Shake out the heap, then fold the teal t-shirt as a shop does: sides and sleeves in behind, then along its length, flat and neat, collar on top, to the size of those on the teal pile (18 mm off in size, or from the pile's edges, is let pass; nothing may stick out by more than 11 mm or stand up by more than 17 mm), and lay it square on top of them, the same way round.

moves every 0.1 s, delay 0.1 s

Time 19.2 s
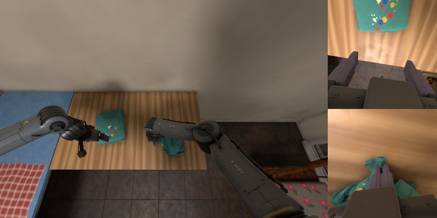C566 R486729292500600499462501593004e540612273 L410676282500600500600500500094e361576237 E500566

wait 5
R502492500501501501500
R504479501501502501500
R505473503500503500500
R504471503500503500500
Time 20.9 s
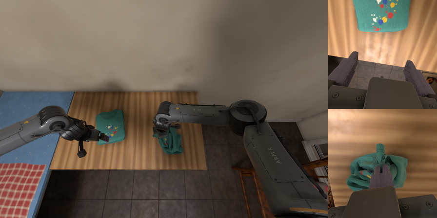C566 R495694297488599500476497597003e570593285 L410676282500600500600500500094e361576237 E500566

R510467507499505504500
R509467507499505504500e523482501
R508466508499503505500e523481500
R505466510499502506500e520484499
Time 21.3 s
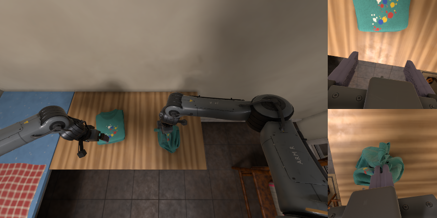C566 R499678300482598501483496598003e581585286 L410676282500600500600500500094e361576237 E500566

R504466510499502506500e519485498
R504466510499502506500e519485497
R505466510499502506500
R505465510499502506500
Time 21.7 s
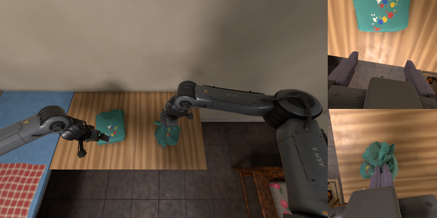C566 R501663305472596500486496599003e590578284 L410676282500600500600500500094e361576237 E500566

R505465510499502506500
R505466511499502506500
R504466510499502506500
R504465510499502507500
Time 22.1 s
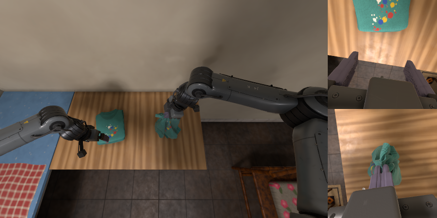C566 R503647309464593500490496599003e597573282 L410676282500600500600500500094e361576237 E500566

R504465510499502507500
R505465510499502506500e512485496
R505465510499502506500
R505465511499502506500
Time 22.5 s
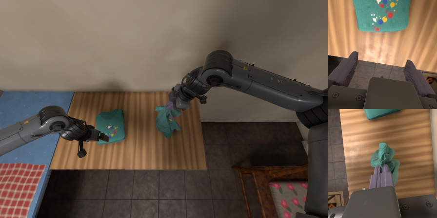C566 R505631314455589500493497600003e603567280 L410676282500600500600500500094e361576237 E500566

R504466510499502506500
R504465511499502506500
R505465510499501506500
R505465510499501506500
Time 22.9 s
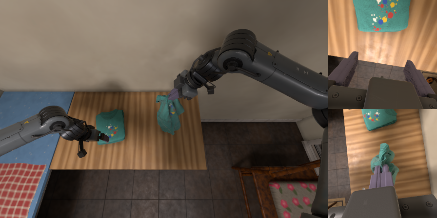C566 R507616318447584500496498600003e606563277 L410676282500600500600500500094e361576237 E500566

R505465511499502506500
R504465510499502506500
R505465510499502506500e504488496
R505467510499502506500e504489496
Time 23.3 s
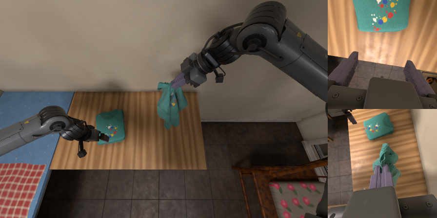C566 R510600323439579500498499600003e608558276 L410676282500600500600500500094e361576237 E500566

R503480506499501504500e501493498
R500494502
hold
hold
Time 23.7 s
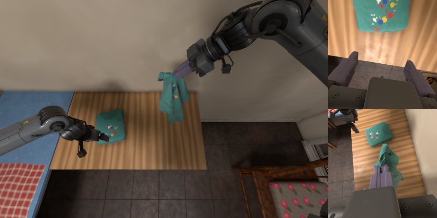C566 R510593325435576500500500600003e609556275 L410676282500600500600500500094e361576237 E500566

hold
hold
hold
hold
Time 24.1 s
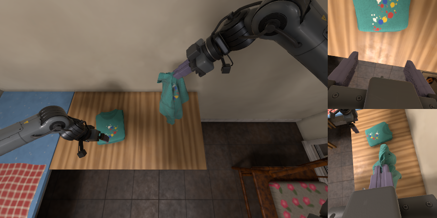C566 R510593325435576500500500600003e609556275 L410676282500600500600500500094e361576237 E500566

hold
hold
hold
hold
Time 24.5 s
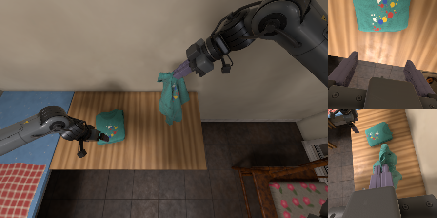C566 R510593325435576500500500600003e609556275 L410676282500600500600500500094e361576238 E500566

hold
hold
hold
hold
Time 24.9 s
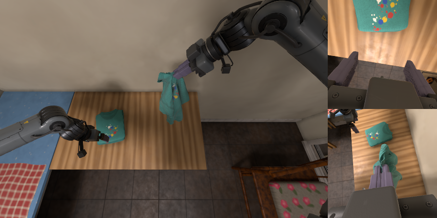C566 R510593325435576500500500600003e609556275 L410676282500600500600500500094e361576238 E500566

hold
hold
hold
hold
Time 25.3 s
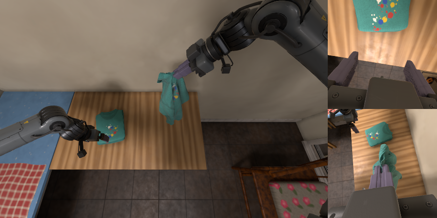C566 R510593325435576500500500600003e609556275 L410676282500600500600500500094e361576237 E500566

hold
hold
hold
hold
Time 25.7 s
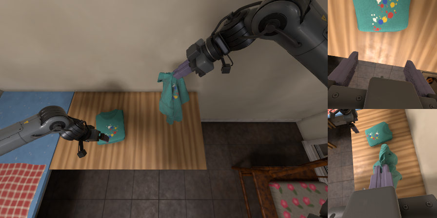C566 R510593325435576500500500600003e609556275 L410676282500600500600500500094e361576237 E500566

L505494505502506497476
L511487510505512495500
L513485512506514494500
L514485512506515494500
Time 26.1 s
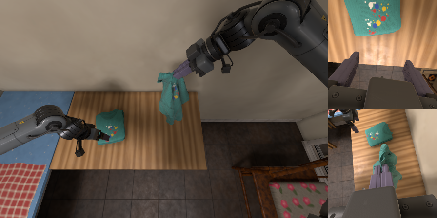C566 R510593325435576500500500600003e609556275 L414672286507600506599494485075e360575235 E500566

L513485512506515494500
L513485512506515493500
L513485511506515493500
L513485511506514494500
